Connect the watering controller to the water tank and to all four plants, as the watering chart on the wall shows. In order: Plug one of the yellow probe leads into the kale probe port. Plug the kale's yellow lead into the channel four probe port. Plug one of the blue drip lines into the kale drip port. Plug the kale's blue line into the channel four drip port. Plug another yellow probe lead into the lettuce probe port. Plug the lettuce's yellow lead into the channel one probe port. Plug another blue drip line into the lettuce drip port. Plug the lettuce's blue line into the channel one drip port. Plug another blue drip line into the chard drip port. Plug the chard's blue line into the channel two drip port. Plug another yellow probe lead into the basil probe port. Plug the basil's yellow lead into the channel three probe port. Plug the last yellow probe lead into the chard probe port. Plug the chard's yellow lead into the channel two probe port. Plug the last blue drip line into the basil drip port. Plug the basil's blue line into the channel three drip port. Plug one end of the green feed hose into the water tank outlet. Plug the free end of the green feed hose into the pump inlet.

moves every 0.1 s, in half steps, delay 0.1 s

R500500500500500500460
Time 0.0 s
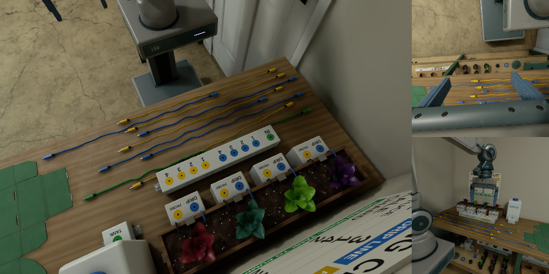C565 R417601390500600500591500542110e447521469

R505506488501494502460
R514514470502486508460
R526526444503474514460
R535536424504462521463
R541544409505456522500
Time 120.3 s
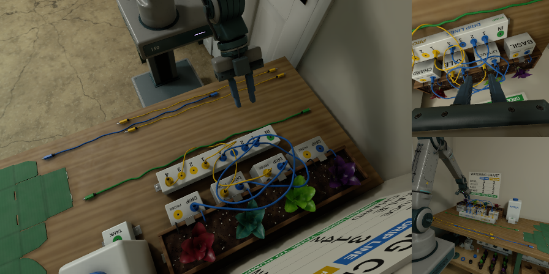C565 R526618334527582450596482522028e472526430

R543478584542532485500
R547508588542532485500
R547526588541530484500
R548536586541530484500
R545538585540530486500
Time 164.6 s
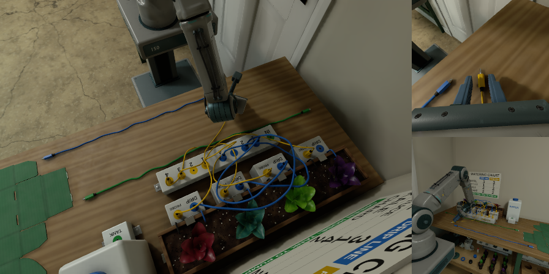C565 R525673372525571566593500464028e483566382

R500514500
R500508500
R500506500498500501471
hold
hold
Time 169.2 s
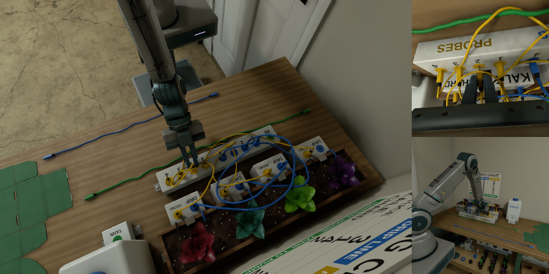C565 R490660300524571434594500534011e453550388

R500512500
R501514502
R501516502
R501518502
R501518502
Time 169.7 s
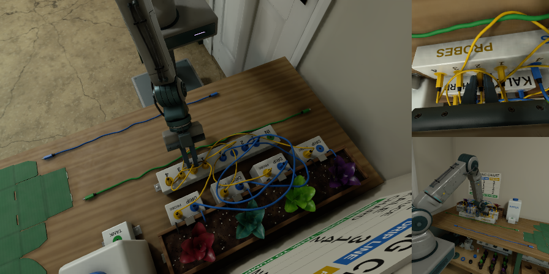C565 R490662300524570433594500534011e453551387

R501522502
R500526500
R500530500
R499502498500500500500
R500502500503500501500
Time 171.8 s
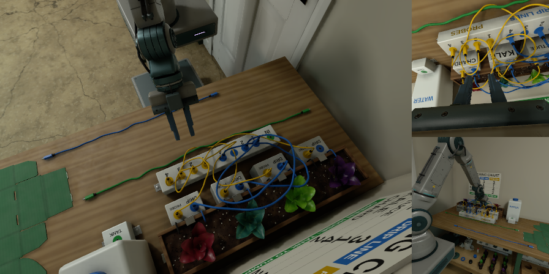C565 R486627313522578441597490523028e454530416

R504412543544532480500
R507438566545532482500
R506472582543532483500
R509506592543532483500
R510526594542532481500
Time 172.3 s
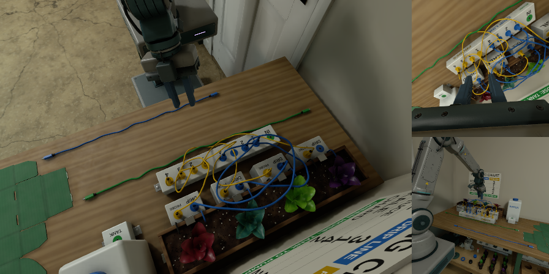C565 R487615330523592467595472488028e458525428

R508540590544532480500
R509544588544532480500
R509548588545530482500
R508550586543530483500
R509556580542532481500
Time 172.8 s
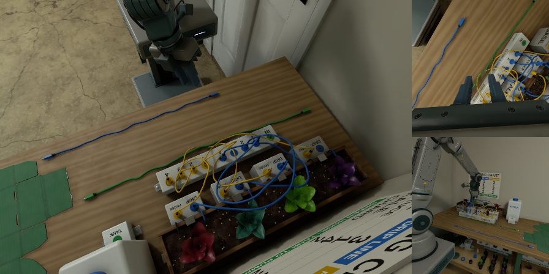C565 R490626353533594495581468451028e457525429

R510562573542532481500
R511570566544530480500
R512576554542530481500
R514584545543532483500
R513588534543532483500
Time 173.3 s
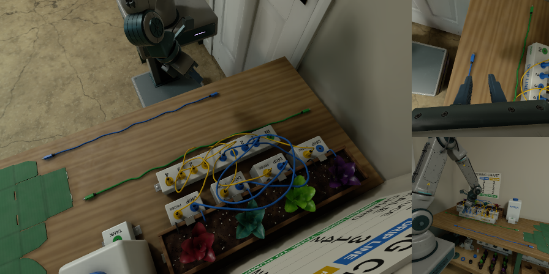C565 R493644369550585516558481421028e456529417

R512594523542530481500
R512594514540530482500
R511584508529522487500
R509566504514512493500
R505540502
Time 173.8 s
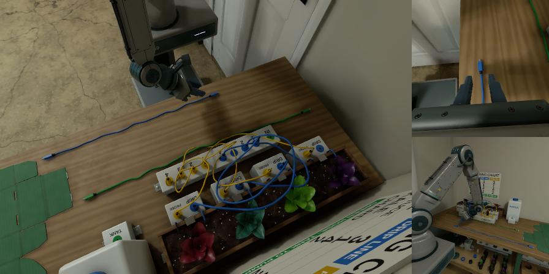C565 R496666373565571527538500408028e453545394

hold
R500502500
hold
hold
R508500503
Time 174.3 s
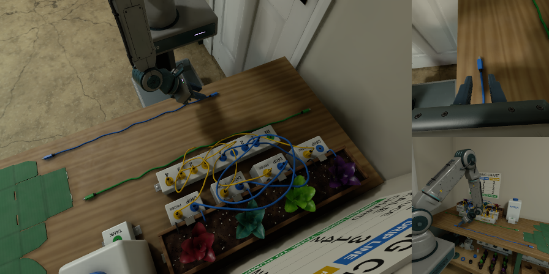C565 R496668373566571526538500407028e453546392

R520504508500498500500
R532508515500496500500
R539510516
R539514516500496500500
R535522516
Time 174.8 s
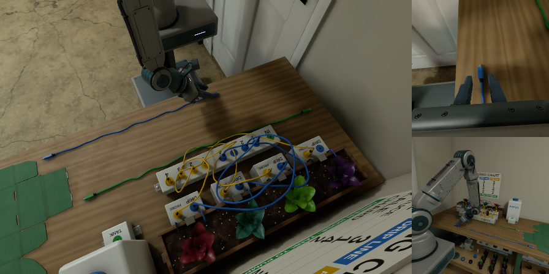C565 R504670376565571528540500408028e456548391

R525526510
R512524505
R504520503
R500516500
R500510500
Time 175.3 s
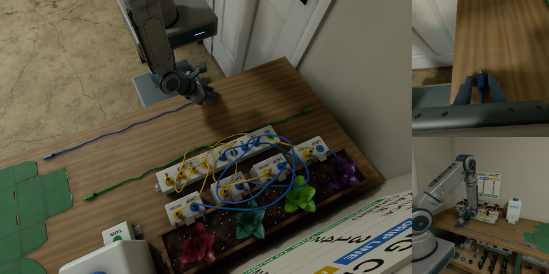C565 R508675377565571529541500409029e458551387

hold
R500506500501500502472
hold
R502506495498500501500
hold
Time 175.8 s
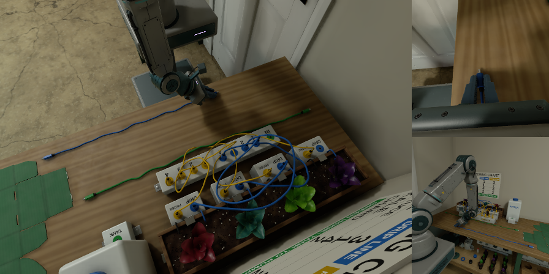C565 R507675378564570530541501409012e458552387

hold
hold
R508486494
R512462489496498502500
R517428489484488504500
R519404488471478508500
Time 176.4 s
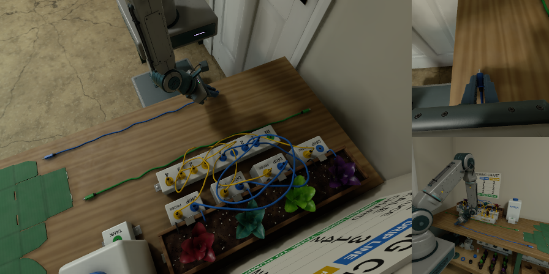C565 R509668376563573528544497410012e460546393

R522392486463470512500
R525394483462468513500
R528398479461468511500
R535402476459468512500
R546410468459468512500
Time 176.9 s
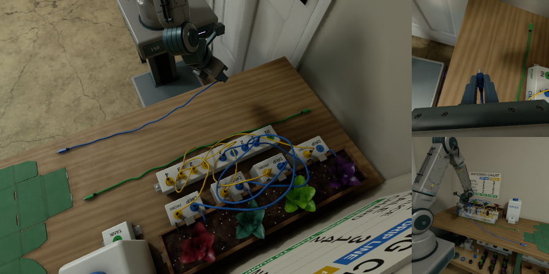C565 R516642371548586516568475431011e464529419

R557420458459468512500
R569436449461468511500
R575450444461468511500
R581464439459470512500
R583474438459470512500
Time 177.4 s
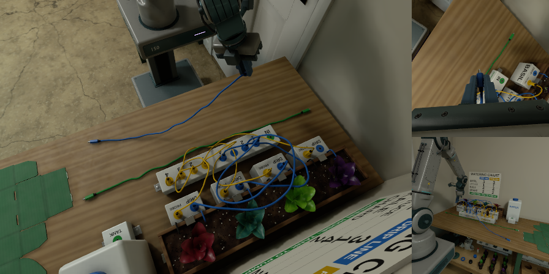C565 R533626358536593495587465465011e470528424

R585480437459468512500
R585482434459468512500
R585482432458468510500
R584482435458470510500
R583482433458470510500
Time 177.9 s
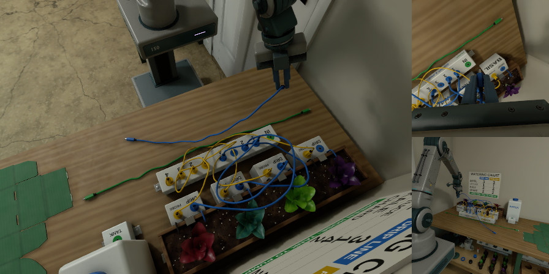C565 R555621341531591471595468503011e483534419

R585482434459468512500
R585484432457468513500
R585488432457468513500
R583502433459468512500
R580524437461470511500
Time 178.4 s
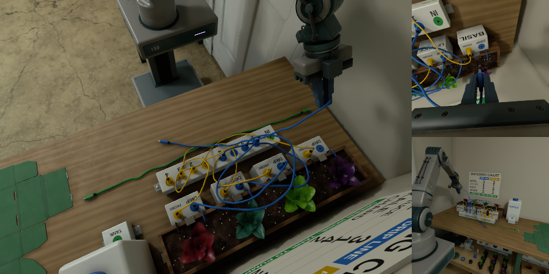C565 R577617324533580449591487539011e499545413

R564560445466474508500
R547590460474480506500
R526614476484490504500
R511622490494496501500
R499602498
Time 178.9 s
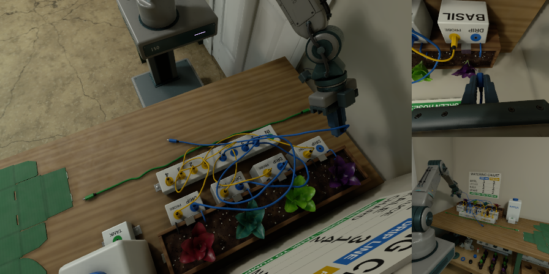C565 R588640315537571440585500553011e513561408

R495570498
R496534500
hold
hold
hold
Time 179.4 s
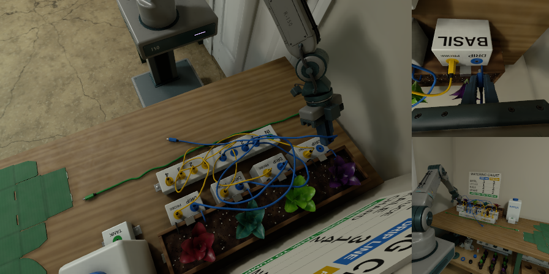C565 R587649315537571440585500553011e515565408

hold
hold
hold
R500502500
R498506501
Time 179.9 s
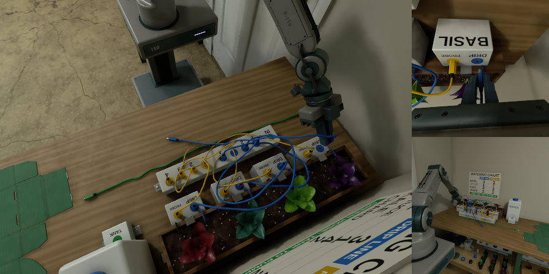C565 R587649315537571440585500553011e515565408

R497510499
R496512500
R495512498
R496512500
R497512499
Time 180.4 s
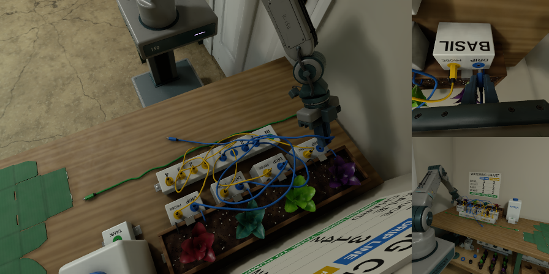C565 R586652314537571440585500553011e516566407

R498512501
R500510500
R500510500
R500514500
R500516500
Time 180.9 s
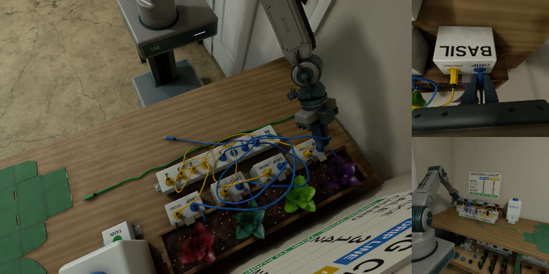C565 R586654314537570440585500553011e517567407

R500518500
R500522500
R500524500
R500528500
R500532500
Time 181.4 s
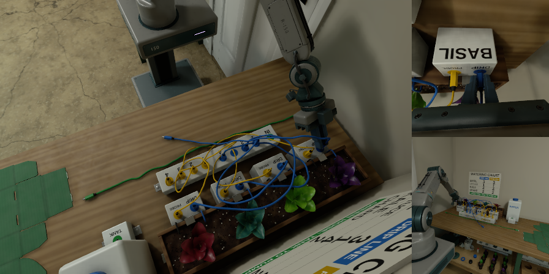C565 R586656314538570439585500553012e518568408

R500530500
R499534503
R502504499501500502500
R500504500504500503500
hold
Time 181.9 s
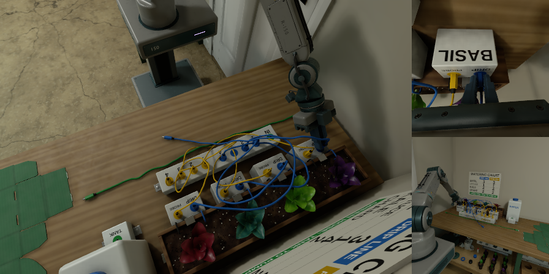C565 R586656314538570439585500553011e518568408

hold
hold
hold
R501504502501500502514
hold
hold
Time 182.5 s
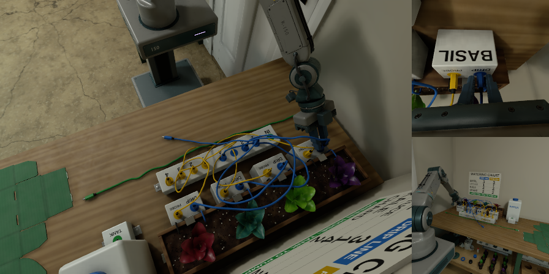C565 R586656314537570440585500553025e518568407

hold
R496494504500500500503
R487476518
R479450533
R473416545
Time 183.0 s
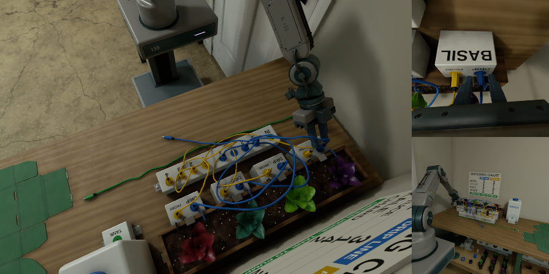C565 R584652318538570440585500553028e516563411

R471392544503500501500
R475376535505498506500
R477374521509496513500
R471380513517490525500
R448396508523484533500
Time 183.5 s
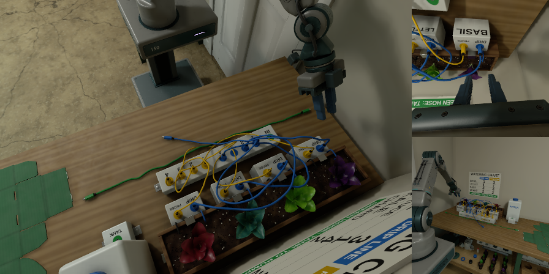C565 R578622326533577445583504556028e501545416

R409434506526480538500
R379478505527480540500
R365518504528480542500
R364540502531480543500
R364550502531480543500
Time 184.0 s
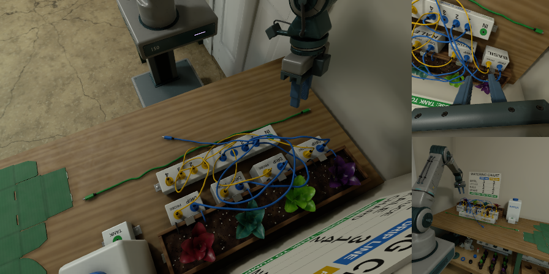C565 R549617328510595470568516572028e487541409

R364552502529480544500
R362552503529478544500
R364552502529478544500
R364552502529480544500
R364554502529480544500
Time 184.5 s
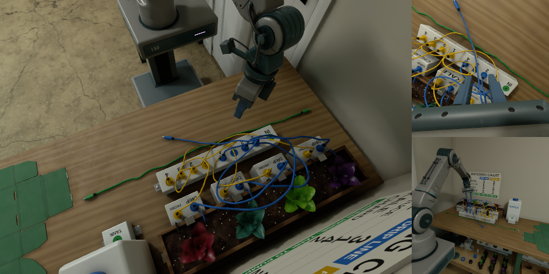C565 R515630329477597493547517587028e483545402

R369558502528480542500
R375568501528480542500
R391580502528480542500
R407594502526482543500
R429608502525482541500
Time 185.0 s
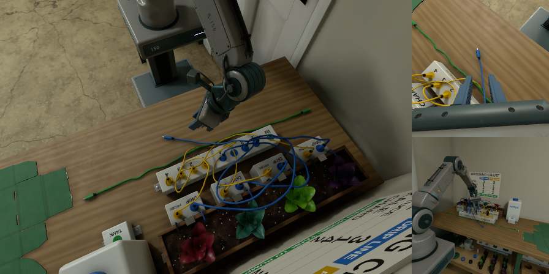C565 R485649329444582509526507596028e484556391

R450610503523482536500
R471588504514488522500
R486558503
R496526500
hold
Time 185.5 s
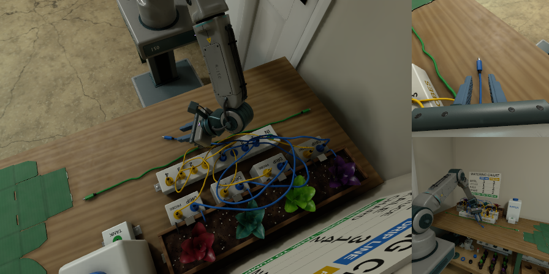C565 R478668330430570512517500599028e491570383

hold
hold
R487502502
R475504504
R462506506
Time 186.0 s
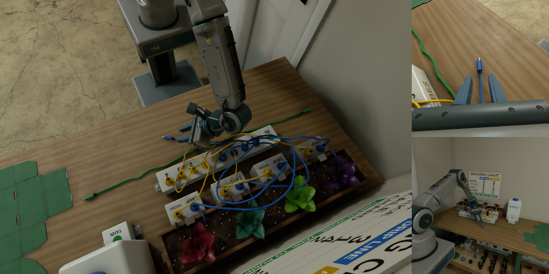C565 R475668330430571512517500599028e489569383

R458508506502502499500
R458516506
R464522505
R479526504
R491522500
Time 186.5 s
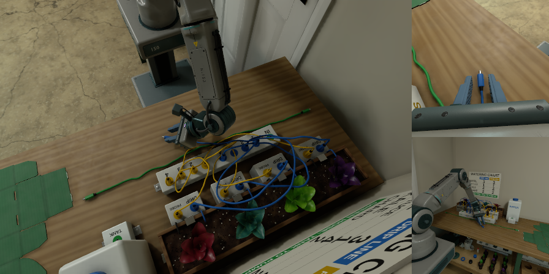C565 R467673332431571513518500598028e486569382

R497518499
R500514500
hold
hold
R500504500500500500472
